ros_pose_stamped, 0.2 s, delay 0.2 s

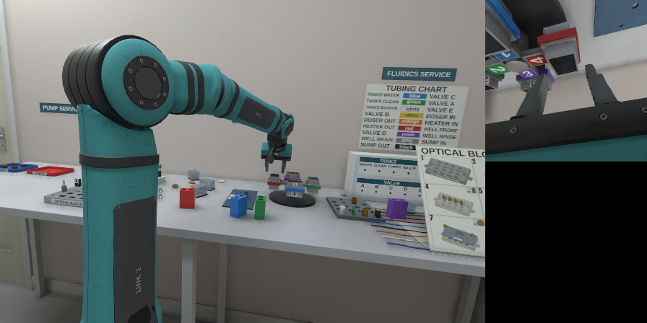R 603 -400 127, 57 -16 -81, 28 96 1, 52. Base. Camera -320 -126 312, 97 -15 -17, -14 -99 5
pose: {position: {x: 0.6025, y: -0.3999, z: 0.1266}, orientation: {x: 0.138, y: 0.940, z: -0.041, w: 0.308}}
gripper: {position: 0.0524}
base: {forward: 0.0000, left: 0.0000, turn_left: 0.000}

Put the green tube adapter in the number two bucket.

pose: {position: {x: 0.4902, y: -0.3423, z: 0.1316}, orientation: {x: 0.139, y: 0.983, z: -0.015, w: 0.122}}
base: {forward: 0.0000, left: 0.0001, turn_left: 0.000}
